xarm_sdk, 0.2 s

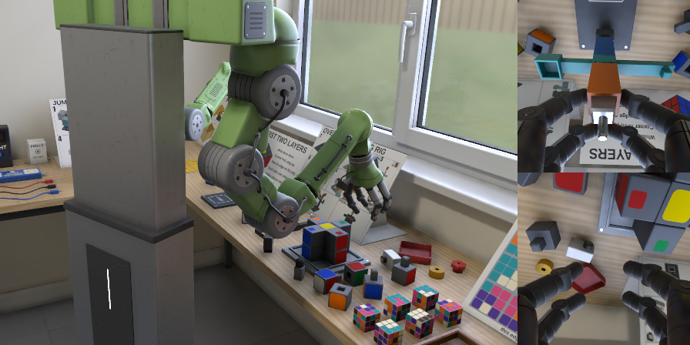R 448 -294 167, 33 -9 -94, 25 97 0, 40, tips 18 -28 147, 18 28 147, -18 28 147, -18 -28 146. L 669 271 212, 31 -15 -94, 43 90 0, 25, tips 18 20 147, 18 -21 146, -18 -7 142, -18 7 142. Base. Camera -777 -801 680, 78 55 -31, 59 -81 3
right.set_servo_cartesian([448.2, -293.8, 167.0, -179.8, 19.9, 165.5])
right.set_gripper_position(272)
right.move_thumb(18.3, -28.2, 146.8)
right.move_index(18.4, 28.1, 146.5)
right.move_middle(-18.4, 27.9, 146.9)
right.move_ring(-18.4, -28.1, 146.1)
left.set_servo_cartesian([669.1, 270.6, 212.5, -179.7, 20.1, 154.9])
left.set_gripper_position(168)
left.move_thumb(18.4, 20.1, 146.5)
left.move_index(18.4, -20.8, 146.3)
left.move_middle(-18.4, -7.1, 142.2)
left.move_ring(-18.4, 7.1, 142.2)
base.move(0.0, 0.0, 0.0)

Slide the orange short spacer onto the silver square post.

right.set_servo_cartesian([448.4, -293.8, 166.9, -179.9, 20.0, 165.5])
right.set_gripper_position(273)
right.move_index(18.4, 28.7, 146.9)
right.move_middle(-18.4, 28.5, 146.3)
right.move_ring(-18.4, -28.6, 146.0)
left.set_servo_cartesian([668.8, 270.0, 208.9, -179.7, 20.1, 154.9])
left.set_gripper_position(67)
left.move_thumb(18.4, 10.1, 143.5)
left.move_index(18.4, -5.8, 141.3)
left.move_middle(-18.4, -6.1, 142.2)
left.move_ring(-18.4, 6.1, 142.2)
